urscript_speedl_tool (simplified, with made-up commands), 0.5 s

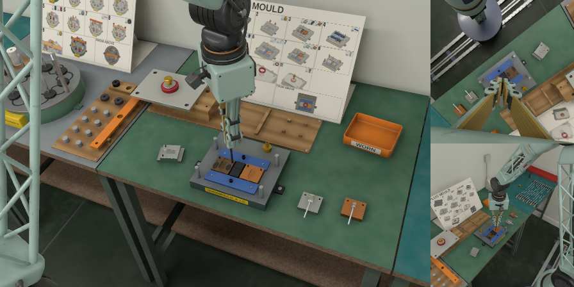R -27 723 719, 0 100 0, -34 0 94, 3. Base. Camera 1672, -7 72 70, 100 9 0

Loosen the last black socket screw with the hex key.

speedl(in_tool([0.016, -0.018, -0.006, 0.00, 0.01, 1.38]), a=5)
rq_move(255)
set_base([0.000, 0.000, 0.000])
